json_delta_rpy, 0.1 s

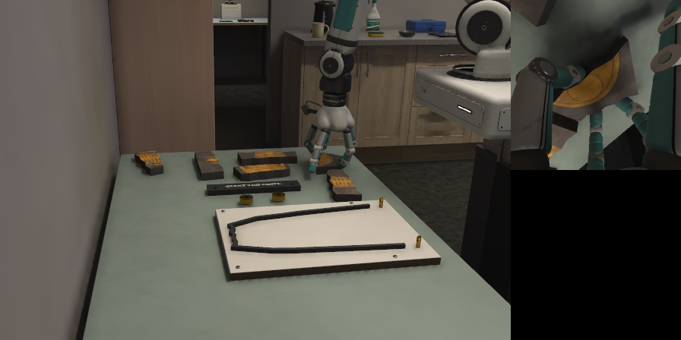R 321 -213 869, 0 0 -100, -92 39 0, 50, tips 0 -33 146, 102 -33 139, 19 27 146, -20 27 146, -106 -35 135. Base. Camera 731 1099 1332, -15 -93 -34, -99 16 1

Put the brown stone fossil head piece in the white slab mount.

{"arm": {"position": {"x": -0.2, "y": -0.1, "z": 1.7}, "grip": 0.23, "little": {"little_x": 1.3, "little_y": 0.4, "little_z": 0.1}}}
